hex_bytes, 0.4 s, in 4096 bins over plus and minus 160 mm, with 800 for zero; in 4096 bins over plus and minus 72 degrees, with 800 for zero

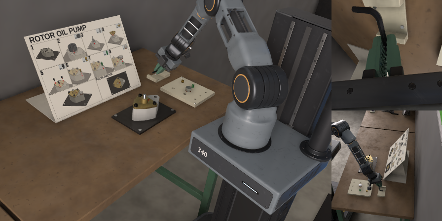R 51 681 1362, -41 87 28, 65 49 -58, 5. Base. Camera 737, 6 55 84, 99 -11 0

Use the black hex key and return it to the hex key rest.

42C8116126D86E2A42FF3800800800
